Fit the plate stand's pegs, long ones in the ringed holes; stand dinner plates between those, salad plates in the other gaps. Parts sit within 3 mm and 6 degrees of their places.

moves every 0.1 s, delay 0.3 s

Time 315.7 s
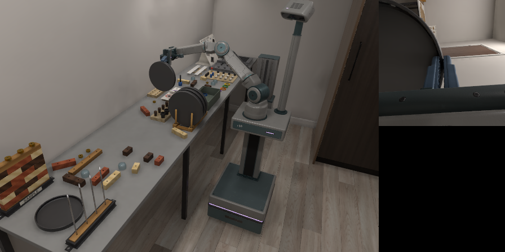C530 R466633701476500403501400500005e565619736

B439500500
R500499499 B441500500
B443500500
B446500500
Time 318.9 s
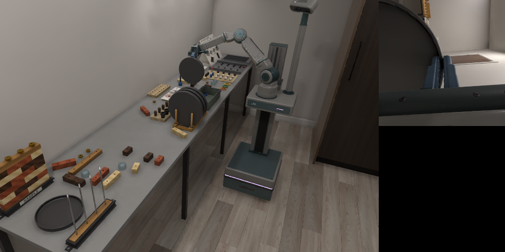C530 R514645753486500401500400500005e604612811

R507517469500498500500
R506516472
R504516474
R503516474
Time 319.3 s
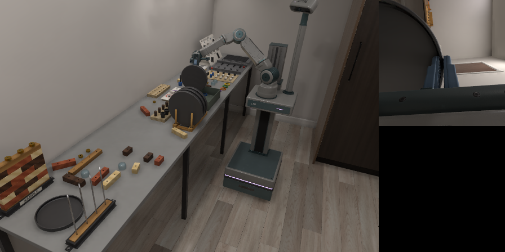C530 R518653737491501400500400499005e601613808

R503517474
R502517475
R502517477
R501514480
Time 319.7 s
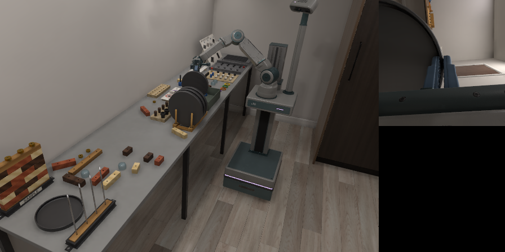C530 R518660726491501400500400499005e597615805

R501508488
hold
hold
hold
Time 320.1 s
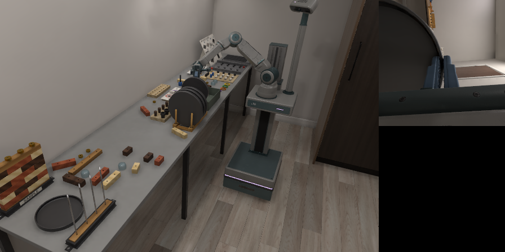C530 R519667717491501400500400499005e593618803

hold
hold
hold
R500498501
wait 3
R501508497499503500500e499505505
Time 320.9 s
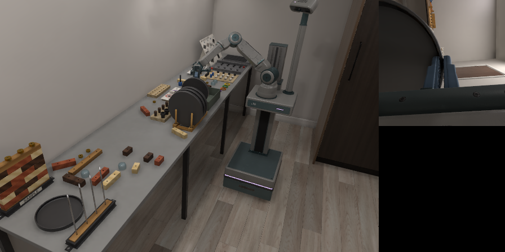C530 R519666718491501400500400499005e593618803

R501520494499506500500e497510508
R501533495
R500539498
R500538500
R500530500
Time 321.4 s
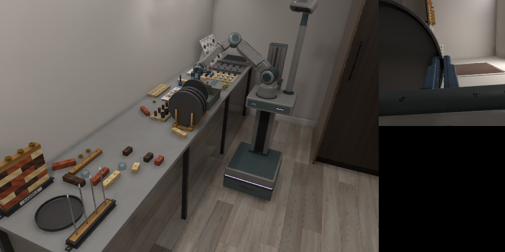C530 R519672716486500401500400500005e591622806

R501520500
R500512500
R500505500
R501501500
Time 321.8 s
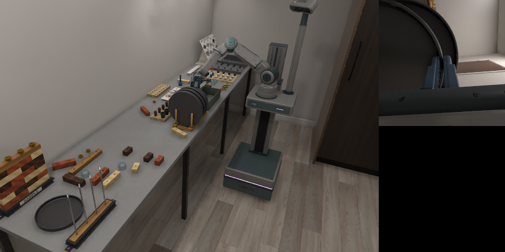C530 R519687716486501401500400499005e586631807

R501501500500501500500
hold
hold
R500499500
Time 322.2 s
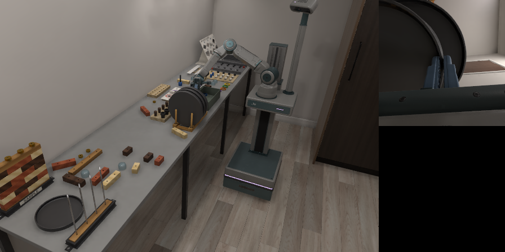C530 R519689716486500401500400500005e586632807

hold
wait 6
R500499500499500500523
R500500500500500500500
hold
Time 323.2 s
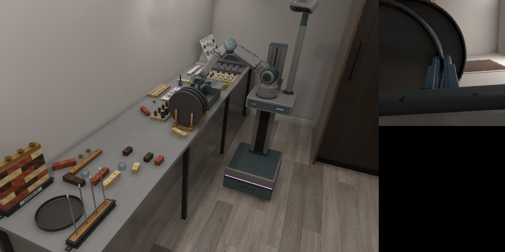C530 R519689716485501401500400499005e586632807

hold
hold
R500501500502500499500
R499501499506500497500
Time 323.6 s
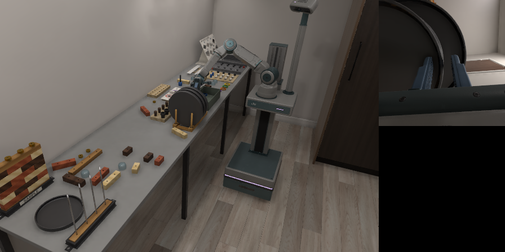C530 R519689716485501401500400499028e586632807

R499502498511500495500
R500502498514500494500
R500502498516500494500
R499502498517500494500
R499502498516500493500
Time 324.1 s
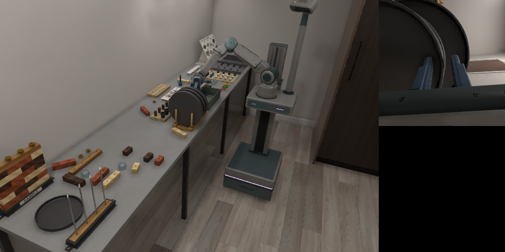C530 R519690716485512402495401489028e588624802

R500502498516500493500
R500503498516499493500
R500503498517500493500
R500502499515500494500
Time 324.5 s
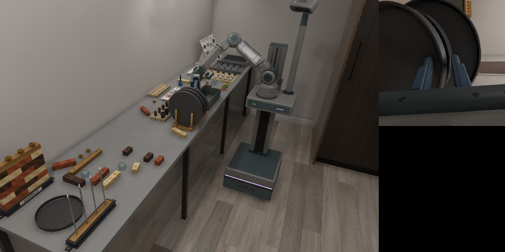C530 R518691715488535407484407467028e591614792

R500501500513500495500
R500501501509500497500
R501501502506500498500
hold
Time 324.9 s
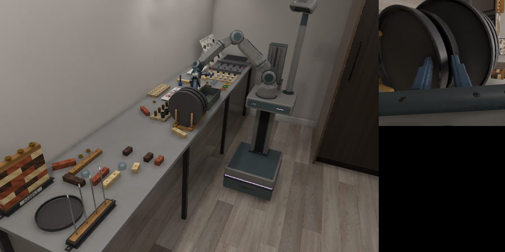C530 R518691714493556417476419447028e593608781

hold
R500501500
hold
hold
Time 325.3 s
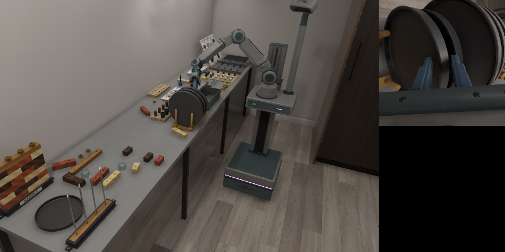C530 R518692715495562422474424441028e593607779

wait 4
R500500499
hold
hold
hold
R503492508
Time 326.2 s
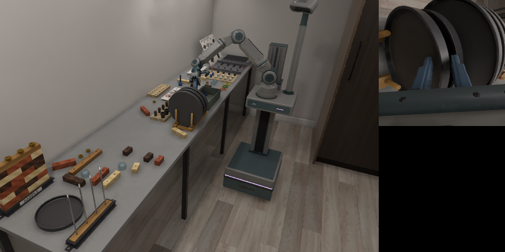C530 R518692715495562422474423441028e593607779

R506483515
R507475520
R507472520
R506467521
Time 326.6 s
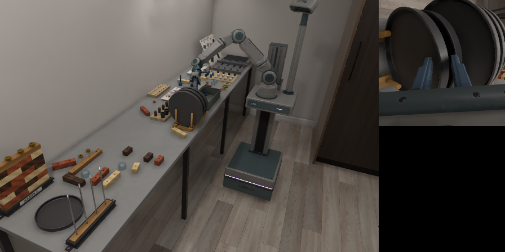C530 R520689718495562422474423441028e596605780

R505460522
R505455522
R504453521
R504453519
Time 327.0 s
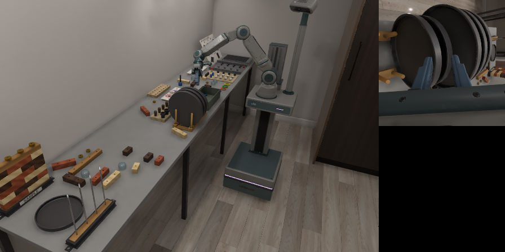C530 R522675727494562422473423441028e604598781

R503455515
R502462509
R501472504
R500485501
